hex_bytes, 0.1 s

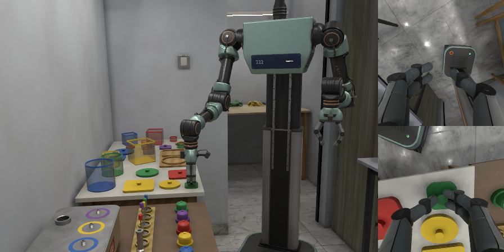R -2 498 1346, -1 100 0, -4 0 -100, 9, tips 0 -14 144, 12 11 145, -12 14 145. L 576 335 1321, 0 100 0, -89 0 45, 31, tips 0 25 146, 12 -23 147, -12 -23 147. Base. Camera 1323, -1 19 98, 100 3 0

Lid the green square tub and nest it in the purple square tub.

800800800800800800FFF800800800800800800800800800800800800800800800C18800800800800800800800800800800800800
